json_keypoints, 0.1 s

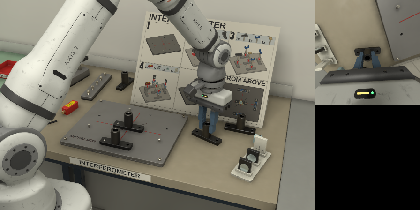R 490 -326 41, 0 0 -100, 42 91 0, 23. Base. Camera -489 -426 670, 84 21 -50, 25 -97 1
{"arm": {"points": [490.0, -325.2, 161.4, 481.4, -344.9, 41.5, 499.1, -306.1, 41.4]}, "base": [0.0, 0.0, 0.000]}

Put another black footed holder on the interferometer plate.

{"arm": {"points": [488.5, -322.1, 178.2, 481.0, -337.8, 58.2, 496.4, -306.9, 58.2]}, "base": [0.1, 0.0, 0.000]}
